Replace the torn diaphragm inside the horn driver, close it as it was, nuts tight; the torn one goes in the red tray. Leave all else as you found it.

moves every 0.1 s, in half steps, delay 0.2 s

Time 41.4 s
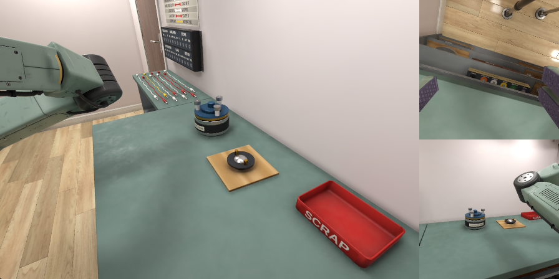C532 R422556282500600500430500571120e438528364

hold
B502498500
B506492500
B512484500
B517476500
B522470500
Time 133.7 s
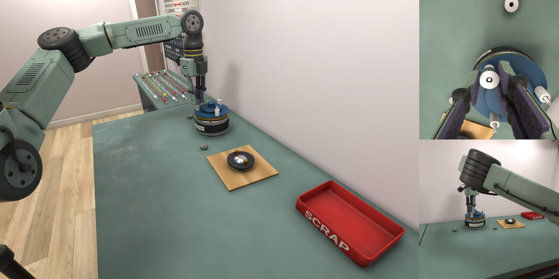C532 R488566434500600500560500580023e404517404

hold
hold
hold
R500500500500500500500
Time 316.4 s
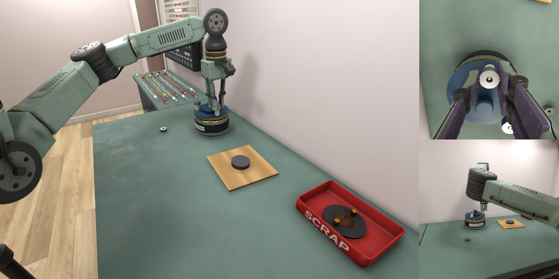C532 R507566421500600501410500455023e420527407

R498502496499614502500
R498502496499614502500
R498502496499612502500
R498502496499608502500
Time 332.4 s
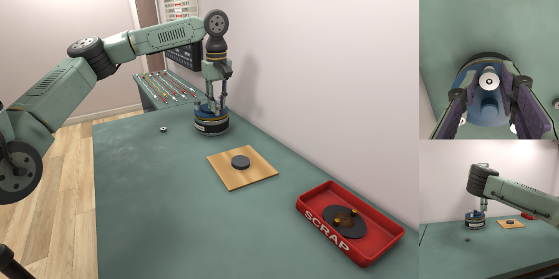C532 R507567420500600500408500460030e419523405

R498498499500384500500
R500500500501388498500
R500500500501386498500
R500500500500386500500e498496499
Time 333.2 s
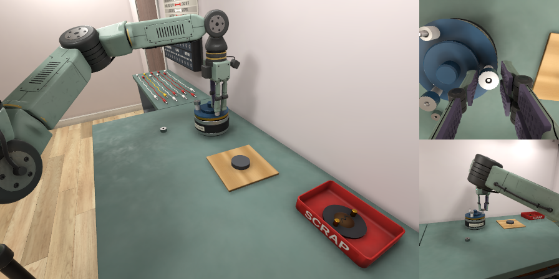C532 R507567420500600501558501419030e418516403

R500498500500388500500e498498499
R500498500500386500500e500502500
R500502500500384500500
R500500500500384500500e499504502
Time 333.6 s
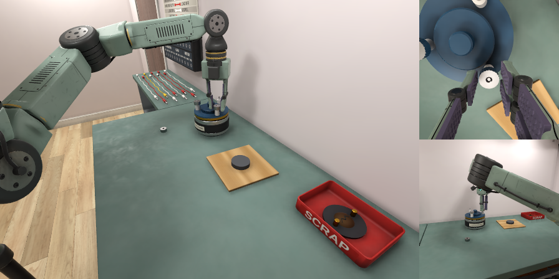C532 R507566420500600500599500488030e418517403

R500498500500386500500
R500502500500386500500
R500500500500386500500
R500498500500412500500
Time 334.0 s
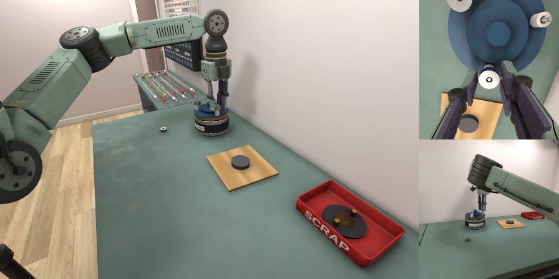C532 R507567420500600500582500557030e418517403

R500500500500454500500
hold
R500500500
R500498500500502500488
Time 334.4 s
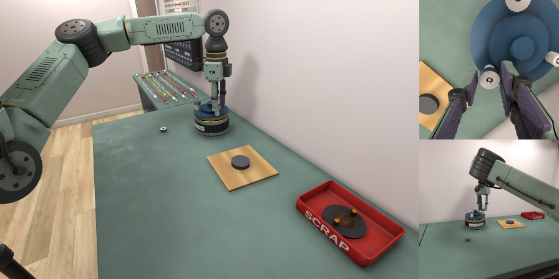C532 R507567420500600500533500594030e418513401

hold
R500500500
hold
hold
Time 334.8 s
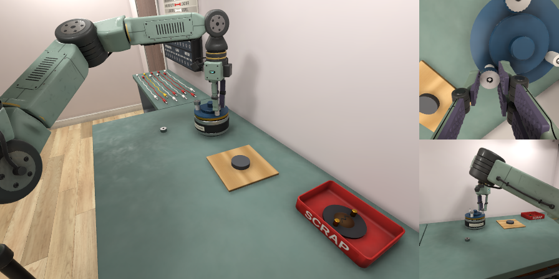C532 R507567420500600500534500594023e418513401

hold
R500500500500524500500e498514506
R500500500500568500500
R500500500500600500500
R500500500500614500500
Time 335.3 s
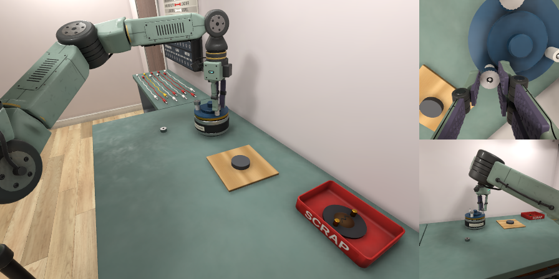C532 R507567420500600500540500592023e418514402

R500500500500614500500
R500500500500612500500
R502500501500616500500
R502500501500612500500
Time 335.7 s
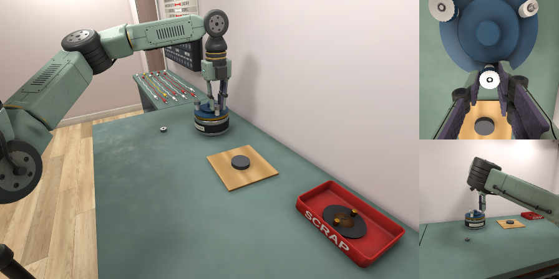C532 R506567420500600500596500527023e418518404

R502500501500612500500
R503500499500614500500
R503500499500616500500
R501500498500614500500
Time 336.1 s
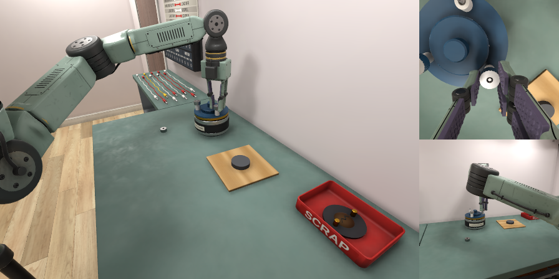C532 R506567420500600500585500447023e419523405

R501500498498614499500
R501500498498612499500
R501500498499614502500
R501500498499614502500e501496498
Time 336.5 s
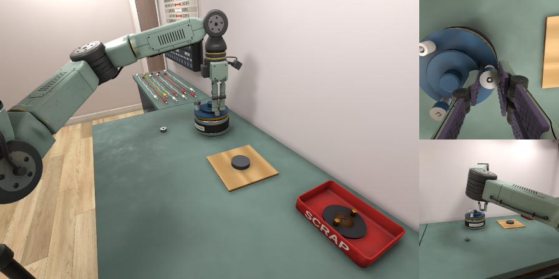C532 R506567421500600500517500401023e419526407

R501500498500614500500
R499500497500614500500
R499500497500616500500
R499500497499616502500e499494497
